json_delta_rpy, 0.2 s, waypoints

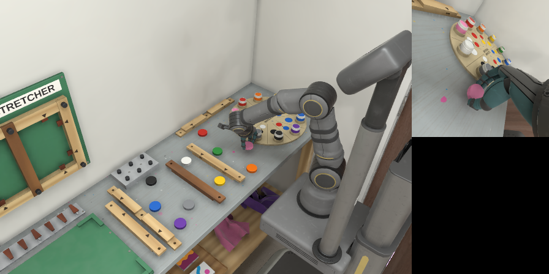R 408 -39 27, 0 0 -100, 10 -99 0, 34, tips 13 15 104, 18 61 105, 4 63 105. Base. Camera -224 878 1019, 52 -55 -65, -74 -68 -1

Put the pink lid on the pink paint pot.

{"arm": {"position": {"x": 61.6, "y": -52.1, "z": 50.0}, "rotation": {"roll": 0.0, "pitch": 0.1, "yaw": 5.7}, "grip": 0.24, "thumb": {"thumb_x": 0.6, "thumb_y": 11.0, "thumb_z": -2.1}, "index": {"index_x": -0.1, "index_y": -7.0, "index_z": -0.9}, "middle": {"middle_x": 0.1, "middle_y": -5.1, "middle_z": -0.9}}, "base": {"forward": -0.6, "left": -1.0, "turn_left": 0.0}}
